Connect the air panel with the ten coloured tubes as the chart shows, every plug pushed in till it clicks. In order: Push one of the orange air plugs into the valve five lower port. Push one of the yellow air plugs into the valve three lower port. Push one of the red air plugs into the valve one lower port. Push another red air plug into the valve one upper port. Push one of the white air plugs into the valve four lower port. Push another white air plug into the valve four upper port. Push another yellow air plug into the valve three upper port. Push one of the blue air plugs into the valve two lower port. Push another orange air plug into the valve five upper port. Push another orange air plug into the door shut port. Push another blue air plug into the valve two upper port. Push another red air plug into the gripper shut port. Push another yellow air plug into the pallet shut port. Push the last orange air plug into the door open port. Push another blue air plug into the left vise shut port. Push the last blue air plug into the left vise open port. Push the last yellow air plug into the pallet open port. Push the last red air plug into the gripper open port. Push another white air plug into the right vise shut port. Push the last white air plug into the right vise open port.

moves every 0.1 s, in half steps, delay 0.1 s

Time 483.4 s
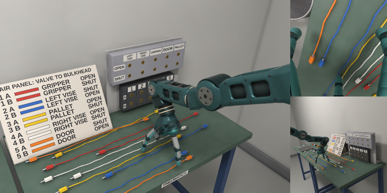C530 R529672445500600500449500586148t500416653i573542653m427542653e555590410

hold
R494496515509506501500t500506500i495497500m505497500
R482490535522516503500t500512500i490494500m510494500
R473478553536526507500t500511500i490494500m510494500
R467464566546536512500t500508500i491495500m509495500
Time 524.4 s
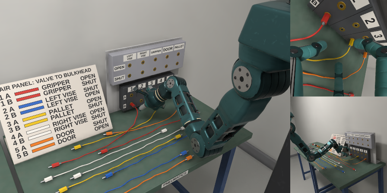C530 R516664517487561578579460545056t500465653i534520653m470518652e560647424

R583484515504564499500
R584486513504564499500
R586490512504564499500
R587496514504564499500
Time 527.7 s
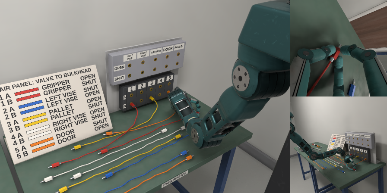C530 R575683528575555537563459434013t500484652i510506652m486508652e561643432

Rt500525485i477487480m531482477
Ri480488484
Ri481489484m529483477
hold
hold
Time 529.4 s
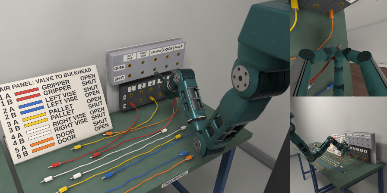C530 R543651522525558578591458502000t500489650i500500645m489506651e562647425

R403478485496436501500
R396488484496434501500
R389498482496434501500
R389504484496438501500
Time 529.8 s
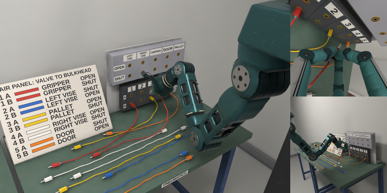C530 R521647519487560579580459544000t500489650i500500645m489506651e560645430

R405522491496450501500
R427538503498462501500
R452554514498478501500
R471556522
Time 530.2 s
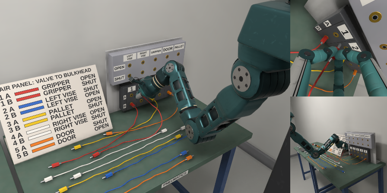C530 R502653518462561570561460568000t500489650i500500645m489506651e556641435

R484542522
R489524518
R493510511
Rt500516491i490494492m522487484
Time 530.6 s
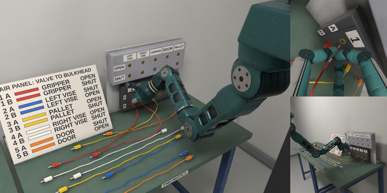C530 R498660522461561569560460569000t500489650i500500645m489506651e555640437

R500500500t500514492i492495494m520488486
hold
hold
R497498505497504499500t500509496i497498499m514492492
R494498508494506496500t500508496i498499499m513493492
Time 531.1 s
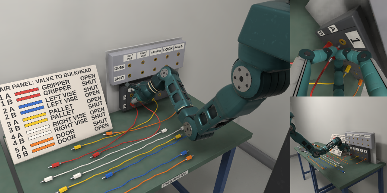C530 R498661522461561569560460569000t500488650i500500645m489506651e555639437

R493498511494506496500
R494500508t500509496
R493498511
R493500511
